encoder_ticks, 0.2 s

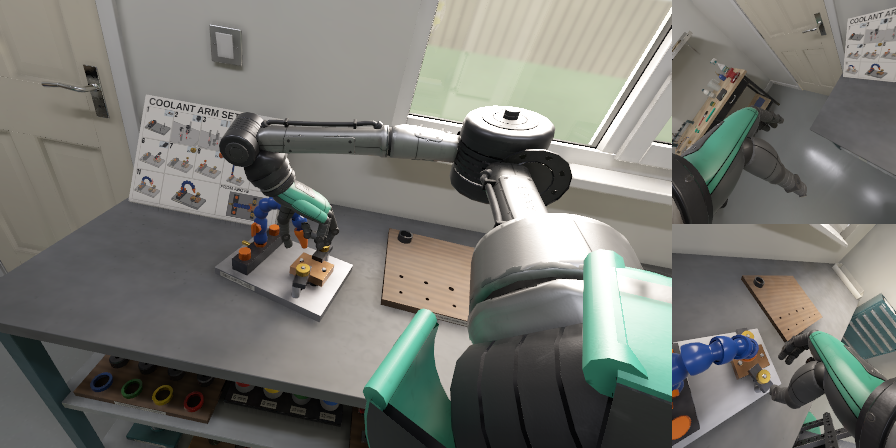R joints 135 68 -129 104 86 -115 157, 422 -435 149, 1 -1 -100, -62 -79 0, 42, tips 15 18 124, 23 75 125, 6 75 125, -10 40 66, -21 39 59. L joints 122 -3 -50 55 51 -112 45, 555 -38 489, 0 0 -100, -100 0 0, 96, tips 15 12 123, 21 -106 124, 4 -106 125, -13 -107 122, -28 -104 102. Torso joints 199. Base. Head -53 26. Camera 136 -74 487, 45 -72 -53, -79 -60 14
3580,2823,582,3232,3026,738,3836,42,15,18,124,23,75,125,6,75,125,-10,40,66,-21,39,59,3438,2008,1483,2671,2632,778,2560,96,15,12,123,21,-106,124,4,-106,125,-13,-107,122,-28,-104,102,199,0,0,2048,1441,2348

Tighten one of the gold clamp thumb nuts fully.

3540,2809,585,3193,3058,756,3881,42,15,18,124,23,75,125,6,75,125,-10,41,66,-22,39,59,3438,2008,1483,2670,2632,778,2560,96,15,12,123,21,-106,124,4,-106,125,-13,-107,122,-28,-104,102,199,0,0,2048,1441,2347
